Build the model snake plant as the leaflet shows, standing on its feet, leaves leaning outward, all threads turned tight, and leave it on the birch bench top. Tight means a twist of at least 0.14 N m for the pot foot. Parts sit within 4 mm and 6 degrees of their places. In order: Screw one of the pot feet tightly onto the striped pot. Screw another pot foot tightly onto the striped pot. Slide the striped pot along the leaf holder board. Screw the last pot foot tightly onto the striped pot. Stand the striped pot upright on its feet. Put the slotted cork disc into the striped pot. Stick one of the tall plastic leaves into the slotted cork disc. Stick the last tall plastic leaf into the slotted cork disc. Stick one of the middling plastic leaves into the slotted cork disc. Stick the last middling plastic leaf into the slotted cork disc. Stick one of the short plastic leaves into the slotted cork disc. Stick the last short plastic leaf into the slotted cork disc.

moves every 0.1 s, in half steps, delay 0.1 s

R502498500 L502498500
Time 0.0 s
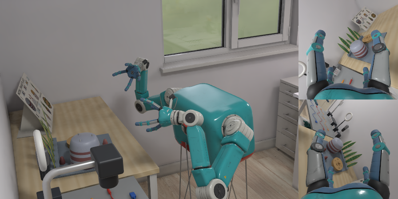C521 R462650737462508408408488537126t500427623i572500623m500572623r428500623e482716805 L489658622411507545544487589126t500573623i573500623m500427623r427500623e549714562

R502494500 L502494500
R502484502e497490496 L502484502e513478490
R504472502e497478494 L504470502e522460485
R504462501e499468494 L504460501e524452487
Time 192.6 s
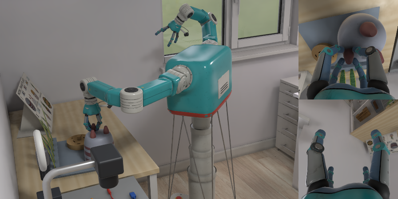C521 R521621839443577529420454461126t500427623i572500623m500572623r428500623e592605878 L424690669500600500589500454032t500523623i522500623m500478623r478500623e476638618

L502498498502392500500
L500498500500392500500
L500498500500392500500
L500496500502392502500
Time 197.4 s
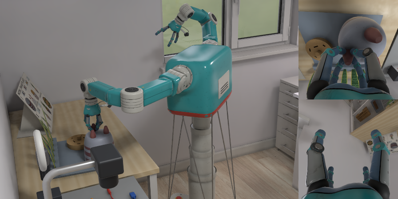C521 R521621839443577529420454461126t500427623i572500623m500572623r428500623e592605878 L425691668500600500579500439020t500516622i516500622m500483622r484500622e476637618

L500500502498594500500i477502487m498522487r524502486
L500500502498596500500i477502487m498522487r524502486
L500502502498596498500i477502487m498522487r524502486
L500500502500594498500i477502487m498522487r524502486
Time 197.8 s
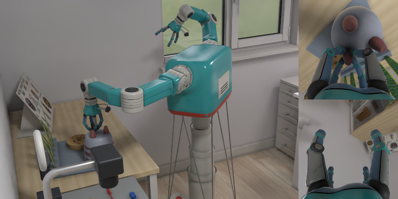C521 R521621839443577529420454461126t500427623i572500623m500572623r428500623e592605878 L425691668500600499521499402020t500516622i517500622m500483622r484500622e476638618

L500500502500594500500i477502487m498522487r524502486
L500500502500596500500i477502487m498522488r524502486
L502500502498596500500i477503487m497522488r524502486
L502500502498594500500i477503487m497522487r524503486
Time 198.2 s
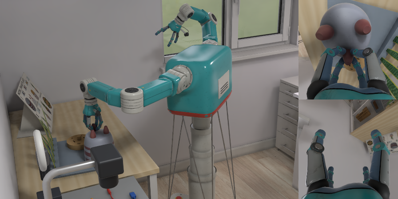C521 R521621839443577529420454461126t500427623i572500623m500572623r428500623e592605878 L424691668500600500453500412020t500516622i517500622m500483622r484500622e476638618

L502500502500596500500i477503487m497522487r524503486
L502500502500596500500i477503487m497522488r524503486
L502500502498596500500t499484491i477503487m497522488r524503486
L502502502498596500500i477503487m497522488r524503486
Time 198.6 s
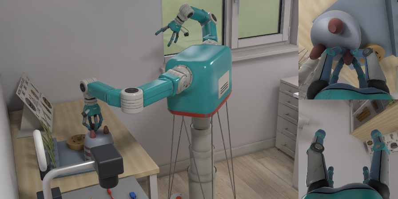C521 R521621839443577529420454461126t500427623i572500623m500572623r428500623e592605878 L424691668500600499407500464020t500516622i517500622m500483622r484500622e476638618

L502502502500594500500i477503487m497522488r524503486
L502500500500594500500i477503487m497522488r524503486
L502500500498594500500i477503487m497522488r524503486
L502500500498568500500i477503487m497522488r524503486
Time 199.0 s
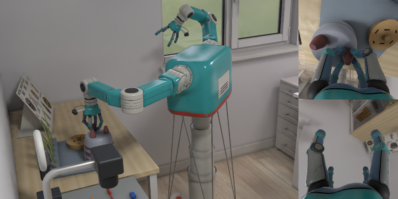C521 R521621839443577529420454461126t500427623i572500623m500572623r428500623e592605878 L424691668500600499405500533020t500516622i517500622m500483622r484500622e476638618

L502500500500530500500i477503487m497522488r524503486
Li477503487m497522488r524503486
Li477503487m497522488r524503485
Lt499485492i479502489m498520489r522502487
Lt500493497i490502496m499509496r511502495
Lt500501500i500500501m500500501r500500501
Lt500502500i501500500m500499500r498500500
Lt500503500i502500500m500498500r497500500
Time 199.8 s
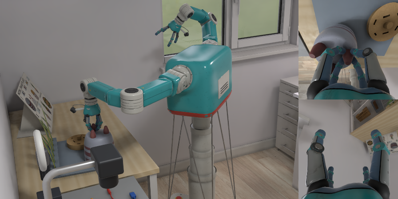C521 R521621839443577529420454461126t500427623i572500623m500572623r428500623e592605878 L424691669500600499411500545023t500517622i518500623m500481623r483500623e476638618

Li502500499m500497499r497500499
Lt500502500
Lm500499500
Li502500500m500499500r498500500
